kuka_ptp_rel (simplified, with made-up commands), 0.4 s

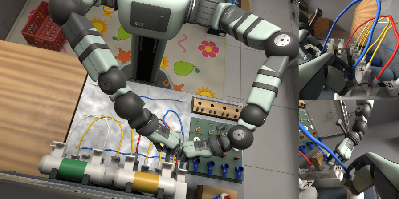R joints 124 2 53 69 3 -20 -84, 632 138 328, 47 23 -85, 1 97 26, 0, tips 15 30 91, 16 45 93, 6 37 53, -8 36 47. L joints 124 45 38 83 -3 -38 -114, 632 193 249, 47 -23 -85, 1 97 -25, 0, tips 15 -30 91, 16 -44 92, 5 -38 52, -8 -36 47. Torso joints 726. Base. Camera 752 38 956, -41 2 -91, -16 98 10

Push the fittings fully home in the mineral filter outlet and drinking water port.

R: PTP_REL {A1 -0.44, A2 -0.24, A3 -0.09, A4 -0.82, A5 -0.10, A6 -0.43, A7 -0.09}
R: GRIP(11.8)
R: SET_thumb({thumb_x -1.6, thumb_y -20.9, thumb_z 6.5})
R: SET_index({index_x -3.7, index_y 22.7, index_z 7.5})
R: SET_middle({middle_x -0.5, middle_y -0.6, middle_z 6.0})
R: SET_ring({ring_x 0.0, ring_y -1.7, ring_z 7.5})
L: PTP_REL {A1 -0.56, A2 -0.35, A3 0.19, A4 -0.77, A5 -0.19, A6 -0.30, A7 0.14}
L: GRIP(11.3)
L: SET_thumb({thumb_x -1.5, thumb_y 19.9, thumb_z 6.9})
L: SET_index({index_x -3.7, index_y -23.1, index_z 7.7})
L: SET_middle({middle_x 0.0, middle_y 0.8, middle_z 7.1})
L: SET_ring({ring_x 0.0, ring_y 1.0, ring_z 6.7})
SET_base({forward -0.4, left 0.0, turn_left 0.03})
